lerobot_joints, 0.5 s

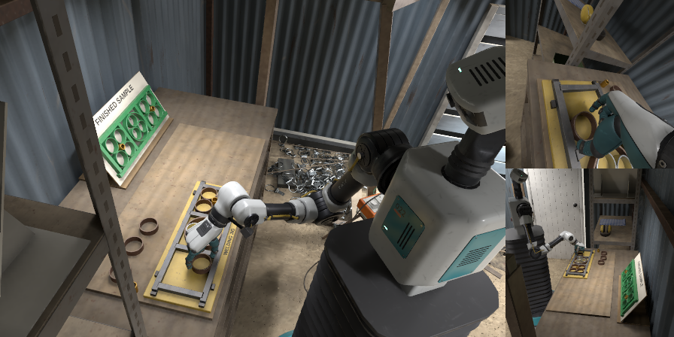R joints -2 20 119 25 -77 -4, 424 -273 58, 2 1 -100, 97 26 2, 40, tips 14 11 124, 15 86 126, 6 45 63, -10 43 56, -22 42 51. Torso joints 442. Base. Camera 550 323 959, -29 -69 -66, -94 32 9
{"j1.pos": -2.4, "j2.pos": 20.3, "j3.pos": 119.1, "j4.pos": 25.5, "j5.pos": -76.7, "j6.pos": -4.0, "grip.pos": 42, "thumb_x.pos": 13.6, "thumb_y.pos": 10.7, "thumb_z.pos": 124.3, "index_x.pos": 14.6, "index_y.pos": 86.2, "index_z.pos": 125.7, "middle_x.pos": 6.2, "middle_y.pos": 45.2, "middle_z.pos": 62.7, "ring_x.pos": -10.2, "ring_y.pos": 42.9, "ring_z.pos": 56.1, "little_x.pos": -21.9, "little_y.pos": 41.9, "little_z.pos": 50.5, "t1.pos": 442.0, "forward.pos": 0.0, "left.pos": 0.0, "turn_left.pos": 0.0}

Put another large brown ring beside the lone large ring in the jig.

{"j1.pos": -0.4, "j2.pos": 21.3, "j3.pos": 119.5, "j4.pos": 23.2, "j5.pos": -78.7, "j6.pos": 1.7, "grip.pos": 45, "thumb_x.pos": 14.6, "thumb_y.pos": 6.7, "thumb_z.pos": 124.3, "index_x.pos": 14.5, "index_y.pos": 86.1, "index_z.pos": 125.6, "middle_x.pos": 6.2, "middle_y.pos": 44.3, "middle_z.pos": 68.7, "ring_x.pos": -10.2, "ring_y.pos": 40.8, "ring_z.pos": 60.1, "little_x.pos": -20.9, "little_y.pos": 39.9, "little_z.pos": 55.5, "t1.pos": 442.0, "forward.pos": 0.0, "left.pos": 0.1, "turn_left.pos": 0.0}
